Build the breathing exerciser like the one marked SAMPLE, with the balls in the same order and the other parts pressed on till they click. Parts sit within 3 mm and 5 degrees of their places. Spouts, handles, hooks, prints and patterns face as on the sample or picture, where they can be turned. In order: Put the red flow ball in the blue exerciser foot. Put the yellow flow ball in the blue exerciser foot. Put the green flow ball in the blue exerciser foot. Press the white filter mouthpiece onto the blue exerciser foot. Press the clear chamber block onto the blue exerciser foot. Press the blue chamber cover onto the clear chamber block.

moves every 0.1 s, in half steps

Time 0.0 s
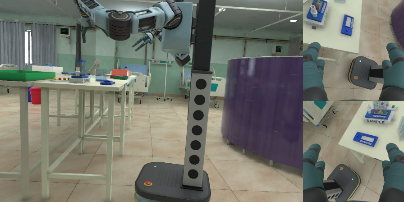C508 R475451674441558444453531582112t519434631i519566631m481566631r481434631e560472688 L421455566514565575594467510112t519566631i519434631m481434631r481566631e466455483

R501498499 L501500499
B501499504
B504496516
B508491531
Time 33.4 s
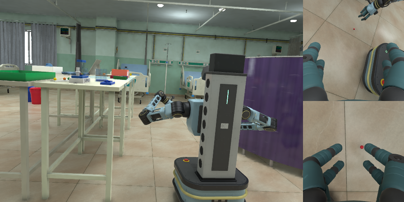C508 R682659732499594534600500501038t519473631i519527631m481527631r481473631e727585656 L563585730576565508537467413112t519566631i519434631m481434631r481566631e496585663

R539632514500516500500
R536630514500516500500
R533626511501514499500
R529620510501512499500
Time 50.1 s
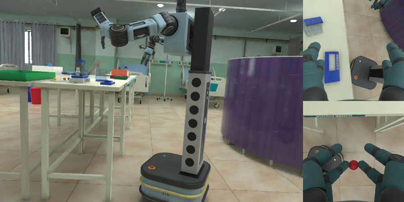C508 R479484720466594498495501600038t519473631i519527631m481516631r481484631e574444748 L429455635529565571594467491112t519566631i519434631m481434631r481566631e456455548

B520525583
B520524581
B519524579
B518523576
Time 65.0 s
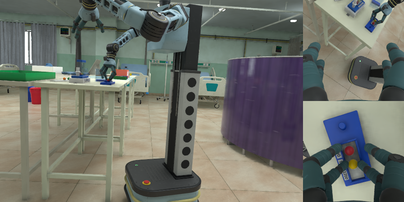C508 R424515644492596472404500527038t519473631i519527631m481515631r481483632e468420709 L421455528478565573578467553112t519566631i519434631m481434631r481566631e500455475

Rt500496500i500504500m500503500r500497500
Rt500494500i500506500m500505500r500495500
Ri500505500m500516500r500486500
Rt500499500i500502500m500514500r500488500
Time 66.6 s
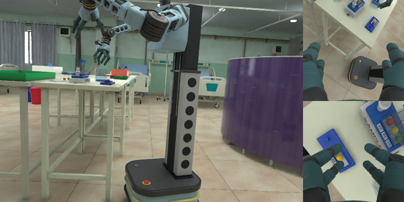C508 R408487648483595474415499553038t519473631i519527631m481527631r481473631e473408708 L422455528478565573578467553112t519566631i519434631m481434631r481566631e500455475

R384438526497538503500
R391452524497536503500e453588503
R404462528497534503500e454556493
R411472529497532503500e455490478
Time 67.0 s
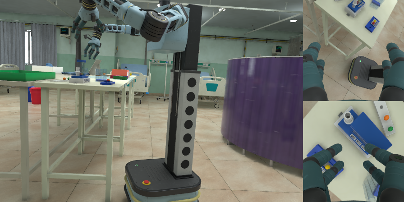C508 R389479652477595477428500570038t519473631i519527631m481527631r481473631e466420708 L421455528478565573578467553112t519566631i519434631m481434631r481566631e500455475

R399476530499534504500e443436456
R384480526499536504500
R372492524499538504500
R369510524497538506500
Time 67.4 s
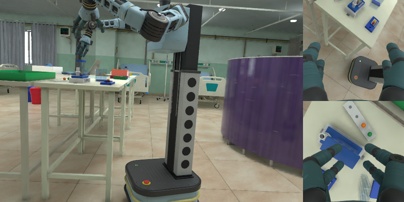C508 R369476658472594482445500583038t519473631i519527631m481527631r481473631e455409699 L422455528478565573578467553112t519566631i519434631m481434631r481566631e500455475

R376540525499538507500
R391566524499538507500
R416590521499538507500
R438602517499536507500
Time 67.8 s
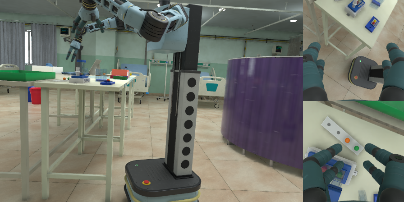C508 R351488661467593487464500593038t519473631i519527631m481527631r481473631e441410687 L421455528478565573578467553112t519566631i519434631m481434631r481566631e500455475

R462604511499534504500
R478596507499530504500
R489582503500524503500e466528455
R496568502500518503500e468508443
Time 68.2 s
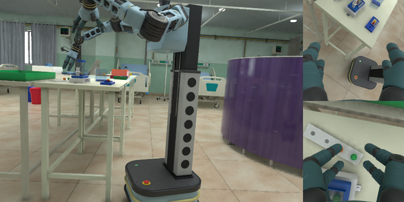C508 R346504663464593492481501598038t519473631i519527631m481527631r481473631e434416679 L421455528478565573578467553112t519566631i519434631m481434631r481566631e500455475

R500550500500514503500e469496436
R501532501500510503500e475492442
R500514503e486496462
hold
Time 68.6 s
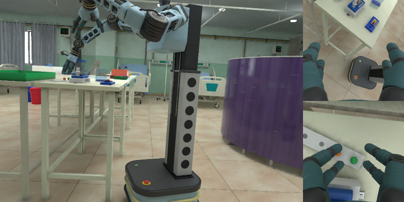C508 R346510663463593494486501599038t519473631i519527631m481527631r481473631e430415670 L421455528478565573578467553112t519566631i519434631m481434631r481566631e500455475

R503500503501500501500
hold
R503498500
hold
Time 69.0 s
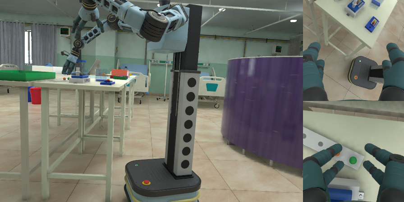C508 R346510663462592495486500599038t519473631i519527631m481527631r481473631e430415669 L421455528478565573578467553112t519566631i519434631m481434631r481566631e500455475

R504502498e494498480
R504506498e489498468
R503504500e490498469
hold
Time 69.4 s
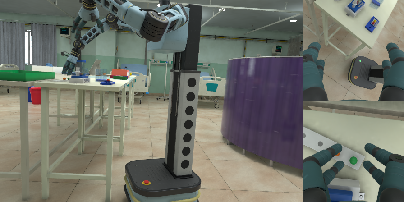C508 R346511663462592495486500599038t519473631i519527631m481527631r481473631e429414666 L421455528478565573578467553112t519566631i519434631m481434631r481566631e500455475

hold
hold
hold
R503502500 L503504500
R503516500e499522499 L503516500e496518502
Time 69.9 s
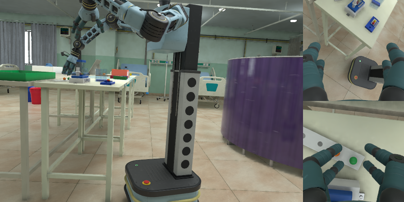C508 R346511663462592495486500599038t519473631i519527631m481527631r481473631e428414665 L422455528478565573578467553112t519566631i519434631m481434631r481566631e500455475

R503530500e499536499 L503532500e496534502
R503540500e500546497 L503540500e496544502
R503534500e500540497 L500534500e496536502
Le496522502
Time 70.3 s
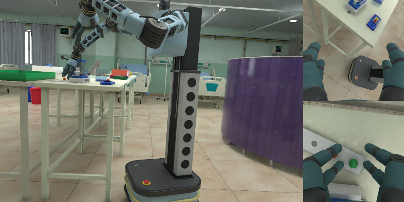C508 R346518663462593495486500599038t519473631i519527631m481527631r481473631e428420665 L421461528478565573578467553112t519566631i519434631m481434631r481566631e500461475

L503506500
hold
hold
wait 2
R500498500
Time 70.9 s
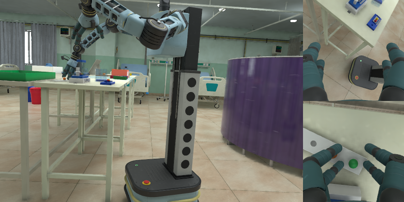C508 R346518663462592495486500599038t519473631i519527631m481527631r481473631e429421665 L421462528478565573578467553112t519566631i519434631m481434631r481566631e500462475

hold
R501498499
hold
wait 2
Rm500495501r500505501
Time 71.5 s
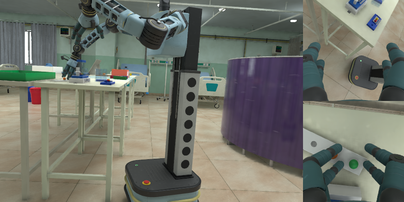C508 R346518663462592495486500599038t519473631i519527631m481527631r481473631e428421665 L421462528478565573578467553112t519566631i519434631m481434631r481566631e500462475

Rm500493500r500507500
Rm500493499r500507499
Rm500492499r500508499
Rm500493499r500508499
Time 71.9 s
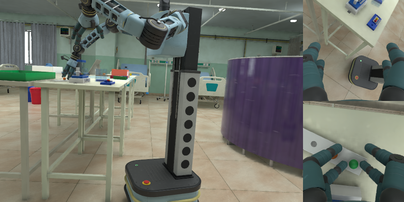C508 R346518663462592495486500599038t519473631i519527631m481518630r481481630e428421665 L421462528478565573578467553112t519566631i519434631m481434631r481566631e500462475

Rm500493499r500507499
Rm500493499r500507499
Rm500493498r500508498
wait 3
R500486500
R501468501500498500500e508490515
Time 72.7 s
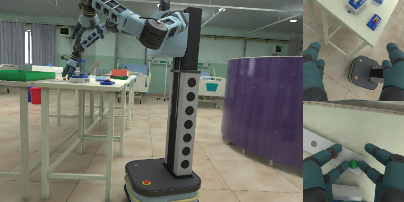C508 R346517663462593495486500599038t519473631i519527631m481516630r481485631e429420665 L421462528478565573578467553112t519566631i519434631m481434631r481566631e500462475

R503440500499488501500e518476533
R508414500499480501500e529466551
R513388501499470501500e539456558
R521374501499466501500e548450557
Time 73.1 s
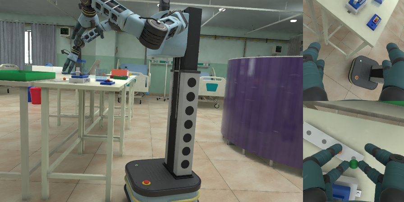C508 R346505663462592491476500597038t519473631i519527631m481516630r481485631e433414672 L421462528478565573578467553112t519566631i519434631m481434631r481566631e500462475

R532370497499462501500
R548374492499462501500
R569386490499462501500
R592404489497462500500
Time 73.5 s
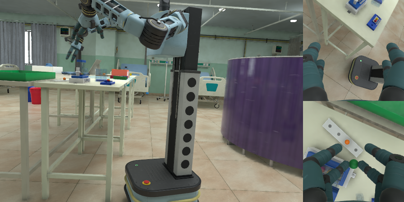C508 R353483662464591482455500589038t519473631i519527631m481516630r481485631e444404682 L421462528478564573578467553112t519566631i519434631m481434631r481566631e500462475

R613436487499462499500
R627466483499462499500
R634498482499462499500e589490557
R635522480499460499500e583500552
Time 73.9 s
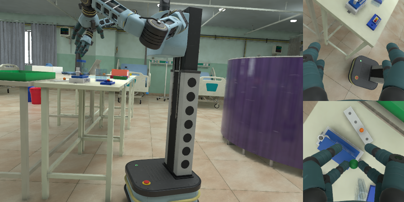C508 R373475659468591474437500577038t519473631i519527631m481516630r481485631e461399694 L422462528478564573578467553112t519566631i519434631m481434631r481566631e500462475

R632540480499460499500e575508545
R629550480499460499500e568510538
R627558481499462499500e561510531
R625562482499462499500e555508523
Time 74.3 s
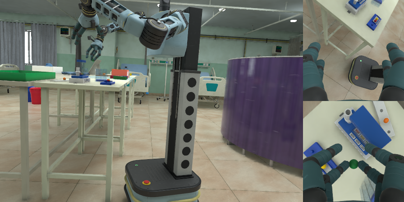C508 R395483656474590466420500561038t519473631i519527631m481516630r481485631e474400701 L421462528478565573578467553112t519566631i519434631m481434631r481566631e500462475

R621568484499462499500e545510519
R614572485499462499500e533512514
R601576487499464499500
R586578489499468499500
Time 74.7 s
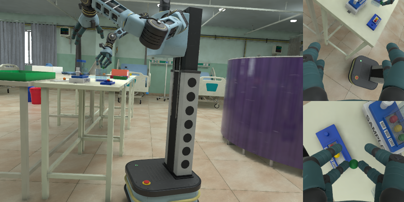C508 R415495653482590461409500541038t519473631i519527631m481516630r481485631e481402703 L422462528478565573578467553112t519566631i519434631m481434631r481566631e500462475

R566578490499472499500
R548574495500476500500
R530564497500484500500
R517554499
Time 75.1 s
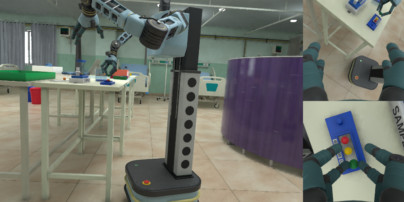C508 R424508651488590458404500527038t519473631i519527631m481516630r481485631e478407706 L421462528478565573578467553112t519566631i519434631m481434631r481566631e500462475

R507540498
R503528500
R501514501
hold
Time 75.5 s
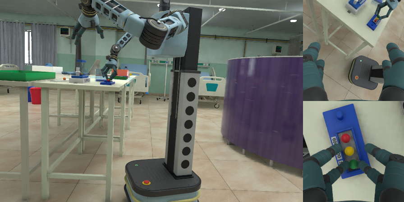C508 R425514651488590457404500527038t519473631i519527631m481516630r481485631e475410706 L421462528478565573578467553112t519566631i519434631m481434631r481566631e500462475

R503500500
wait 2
Rm500495498r500505498
Rm500498499r500502499
Rt500499500i500501500m500501500r500499500
Rt500496500i500504500m500503500r500497500
Rt500494500i500506500m500505500r500495500
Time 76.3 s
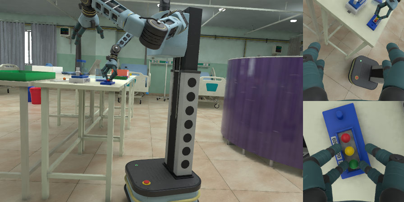C508 R425514651488590458404500527040t519472631i519528631m481517631r481483631e475410706 L421462528478565573578467553112t519566631i519434631m481434631r481566631e500462475

Rt500496500i500504500m500514500r500485500
Rt500499500i500501500r500487500
hold
Rm500504500r500496500
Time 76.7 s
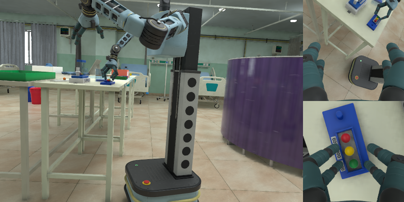C508 R425514651488590458404500527047t519468631i519531631m481530631r481470631e475410706 L421462528478565573578467553112t519566631i519434631m481434631r481566631e500462475

hold
hold
R501486501t500501500i500498500m500498500r500502500
R496470504500502500500t500507499i500489498m500489498r500511498
R482452516501512499500t500502500i500498500m500497500r500503500
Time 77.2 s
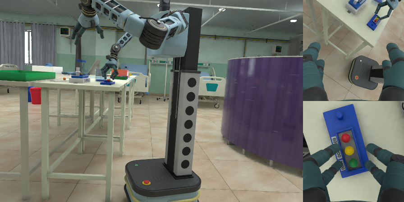C508 R424512651488590458404500527042t519470631i519529630m481528630r481472631e476409706 L421462528478565573578467553112t519566631i519434631m481434631r481566631e500462475

R466440528503526497500t500508499i500488498m500488498r500512498
R448434545506538497500t500499501i500501501m500501501r500499501
R437432554506544497500t500500501i500502501m500503501r500497501e513462482
R430432558506546497500e506466481
